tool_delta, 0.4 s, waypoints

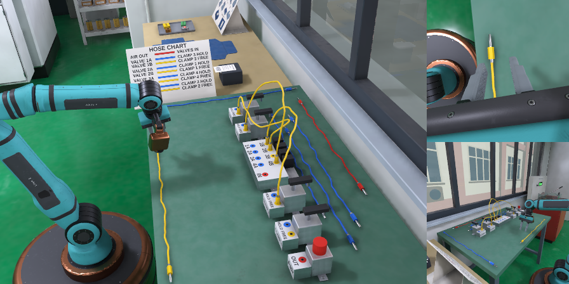R -277 893 1437, -4 92 39, 95 -9 30, 36. Base. Camera 1001, -4 55 83, 100 7 0

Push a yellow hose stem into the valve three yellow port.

R501483549503508518500 B500499500
